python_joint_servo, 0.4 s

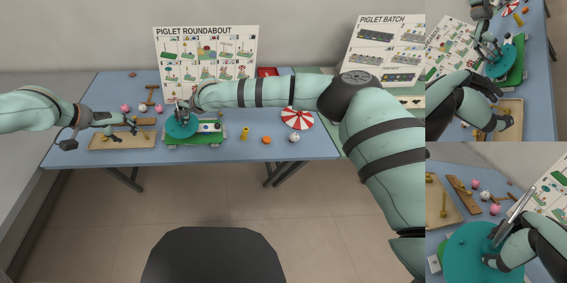R joints 98 27 -91 81 83 -37 70, 542 128 79, -19 31 -93, 84 54 1, 21, tips 12 22 104, 21 55 105, 6 57 105. L joints 75 101 -76 126 105 -39 7, 443 283 125, 0 0 -100, -71 70 0, 32, tips 13 -17 104, 20 -61 106, 5 -61 105. Torso joints 192. Base. Head 1 46. Camera 170 3 517, 54 1 -84, 2 -100 0
right.servo_j([1.704, 0.469, -1.582, 1.406, 1.447, -0.652, 1.218])
right.gripper.move(0.021)
right.move_thumb(0.012, 0.022, 0.104)
right.move_index(0.021, 0.055, 0.105)
right.move_middle(0.006, 0.057, 0.105)
left.servo_j([1.304, 1.758, -1.326, 2.199, 1.836, -0.680, 0.121])
left.gripper.move(0.032)
left.move_thumb(0.013, -0.017, 0.104)
left.move_index(0.020, -0.061, 0.106)
left.move_middle(0.005, -0.061, 0.105)
torso.move(0.192)
base.move(0.000, 0.000, 0.000)
head.move(0.017, 0.803)

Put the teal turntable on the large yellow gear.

right.servo_j([1.696, 0.463, -1.583, 1.396, 1.444, -0.646, 1.210])
right.gripper.move(0.006)
right.move_thumb(0.014, 0.045, 0.096)
right.move_index(0.019, 0.044, 0.102)
right.move_middle(0.005, 0.045, 0.101)
left.servo_j([1.303, 1.757, -1.327, 2.198, 1.835, -0.679, 0.120])
left.move_thumb(0.014, -0.017, 0.104)
